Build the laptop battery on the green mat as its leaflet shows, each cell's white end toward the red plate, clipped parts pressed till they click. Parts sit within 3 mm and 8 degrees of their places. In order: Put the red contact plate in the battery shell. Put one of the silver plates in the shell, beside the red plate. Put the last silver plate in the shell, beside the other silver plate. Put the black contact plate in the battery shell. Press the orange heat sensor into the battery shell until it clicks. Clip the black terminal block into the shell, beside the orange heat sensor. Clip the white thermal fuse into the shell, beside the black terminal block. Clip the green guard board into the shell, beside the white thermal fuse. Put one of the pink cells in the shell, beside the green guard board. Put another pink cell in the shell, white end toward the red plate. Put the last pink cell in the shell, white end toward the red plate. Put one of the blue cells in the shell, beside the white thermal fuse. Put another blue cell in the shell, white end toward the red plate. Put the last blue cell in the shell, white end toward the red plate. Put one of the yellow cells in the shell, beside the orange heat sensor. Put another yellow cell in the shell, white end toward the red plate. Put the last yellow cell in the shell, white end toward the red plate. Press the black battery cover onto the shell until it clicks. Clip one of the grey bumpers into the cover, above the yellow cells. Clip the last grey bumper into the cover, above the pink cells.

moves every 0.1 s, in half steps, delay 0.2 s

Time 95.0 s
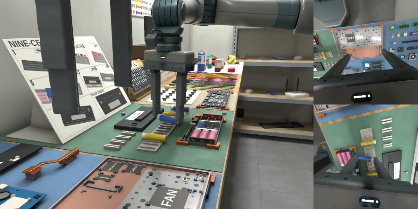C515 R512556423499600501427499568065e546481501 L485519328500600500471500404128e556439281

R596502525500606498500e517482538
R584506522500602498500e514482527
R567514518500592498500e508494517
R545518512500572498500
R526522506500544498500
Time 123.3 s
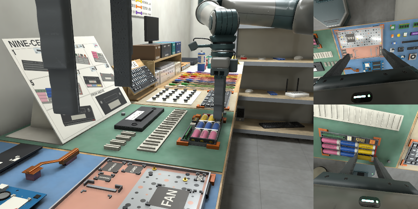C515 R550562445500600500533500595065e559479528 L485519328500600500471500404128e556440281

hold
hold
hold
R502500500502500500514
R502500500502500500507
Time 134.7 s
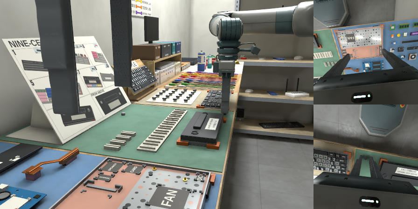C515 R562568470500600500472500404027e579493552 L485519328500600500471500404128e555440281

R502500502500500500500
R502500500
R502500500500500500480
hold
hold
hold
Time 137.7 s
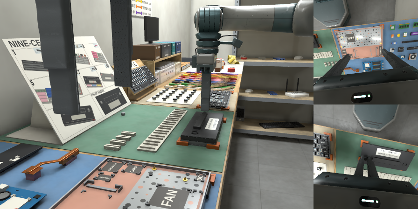C515 R541561453500600500472500404012e562488535 L485519328500600500471500404128e556440281

R502508500
R502508500
R502506502
hold
hold
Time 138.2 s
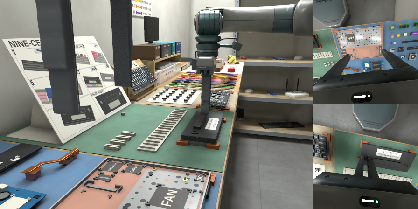C515 R541562453500600500472500404012e563489535 L485519328500600500471500404128e556440281

hold
R502500500
R502498500500500500515
R502498500500500500508
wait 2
R502496502
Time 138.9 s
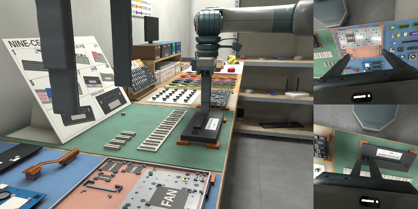C515 R541562453500600500472500404020e562489535 L485519328500600500471500404128e555440281

R502486502
R502474502
R494458503
R479448508500500500507
R444454517
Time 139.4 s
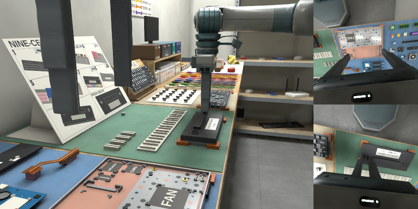C515 R541559453500600500472500404020e563487535 L485519328500600500471500404128e556440281

R413470528
R390486534
R380494537
R376498539e480500472
R374498539
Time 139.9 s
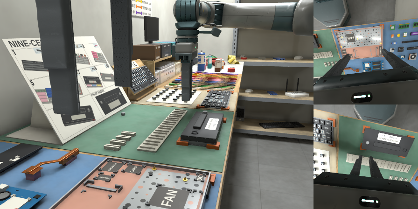C515 R524552458501600500472500404027e562484534 L485519328500600500471500404128e556440281

R374498539
R374498539
R374500541
R376504539
R393518532
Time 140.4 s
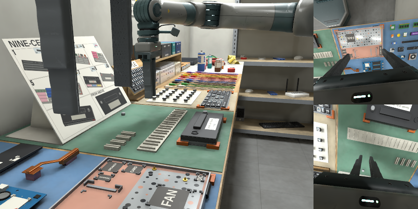C515 R492552467502600499472500404027e555485524 L485519328500600500471500404128e556440281

R415534526
R448544517
R477546508502502504500
R496540504
R502528500
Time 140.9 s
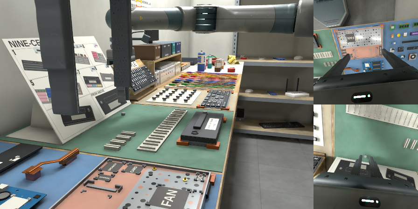C515 R475559473501600500471500404027e550490513 L485519328500600500471500404128e556440281

R502514500
R502506500
hold
hold
hold
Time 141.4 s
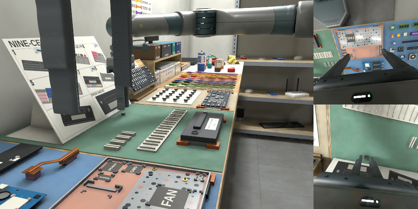C515 R474563473500600500471500404027e550492513 L485519328500600500471500404128e556440281

R502510500
R500522502500498502500
R500526502
R500520502
R502510500
R504504500
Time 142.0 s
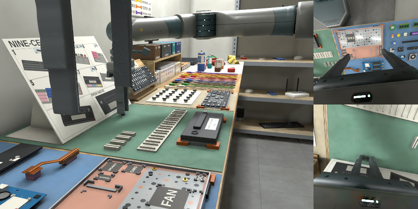C515 R474568473499600500472500404027e550494513 L485519328500600500471500404128e556440281

R504500500
hold
hold
R502498500500500500480
hold
hold
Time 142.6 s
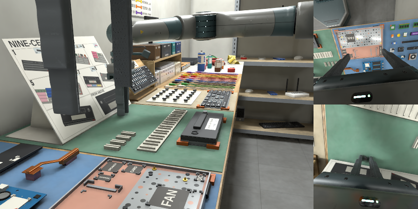C515 R474568473499600500472500404027e550495513 L485519328500600500471500404128e556440281

hold
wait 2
R504486502
R504472500
R506450499
R513434489
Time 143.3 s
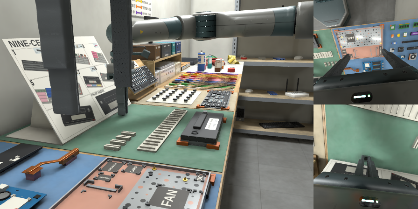C515 R474568472500600500472500404012e550494513 L485519328500600500471500404128e556440281

R536436461
R565454430
R585474405
R594488396
R599496391
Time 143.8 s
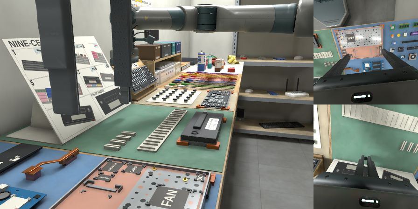C515 R481556464499600501472500404012e551487515 L485519328500600500471500404128e556440281

R599500391e490494477
R599500389
R599498389
R601500389
R599498391
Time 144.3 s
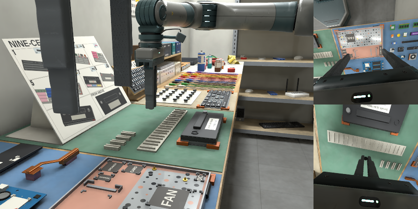C515 R503555439499600501472500404012e549485510 L485519328500600500471500404128e555439281

R590500400
R578502415
R560508435
R544512454
R526516474
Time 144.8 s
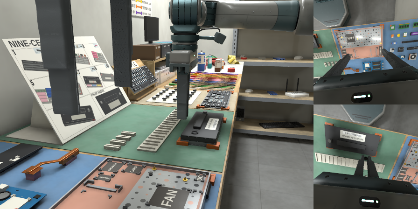C515 R523556416499600501472500404012e544485497 L485519328500600500471500404128e555439281

R513516489
R504512498
hold
hold
hold
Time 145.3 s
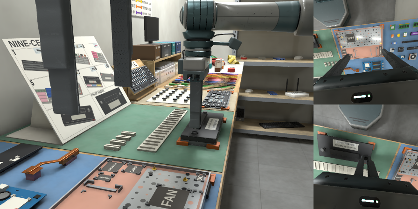C515 R527559411500600500472500404012e544487495 L485519328500600500471500404128e555439282

R502500502
R502504502
R500508502
R500510502
R502510500
R502508500
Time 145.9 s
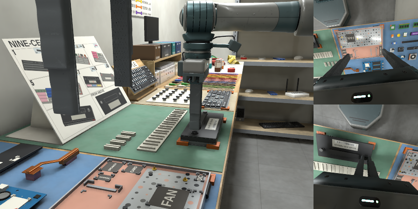C515 R527560411500600500472500404012e544488495 L485519328500600500471500404128e555439281

R502508500
R502506502
R502506502
R502506500
hold
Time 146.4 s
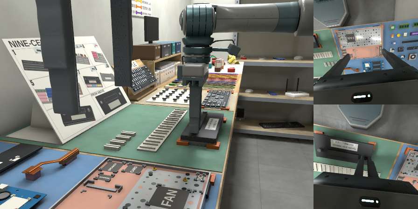C515 R527562411500600500472500404012e544489495 L485519328500600500471500404128e555439281

hold
R502502502
R502500502500500500515
R502500502500500500508
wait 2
R502494500
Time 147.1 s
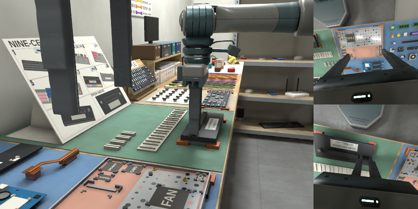C515 R527563411500600500472500404020e544489494 L485519328500600500471500404128e555439281

R502484500
R502472500
R502452502
R501436510500500500539
R495426536
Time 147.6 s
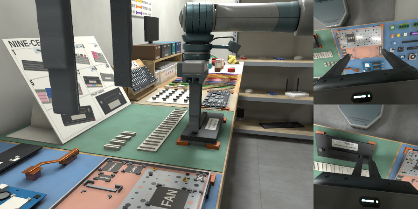C515 R527559411500600500472500404020e544488494 L485519328500600500471500404128e555439281

R490422563
R484430585
R483438593
R486450585
R487458571
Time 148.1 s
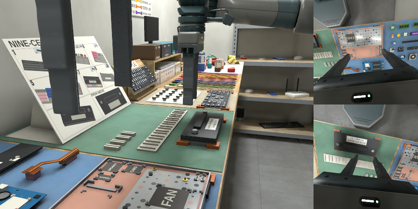C515 R524543423499600500472500404059e547479503 L485519328500600500471500404128e555439281

R491470551
R495480536
R498488520
hold
hold
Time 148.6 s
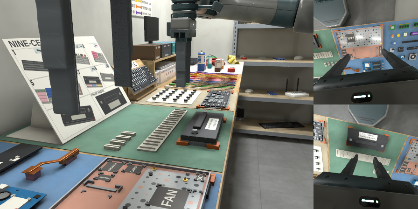C515 R521536436500600500472500404059e552475515 L485519328500600500471500404128e555439281

hold
hold
hold
hold
hold
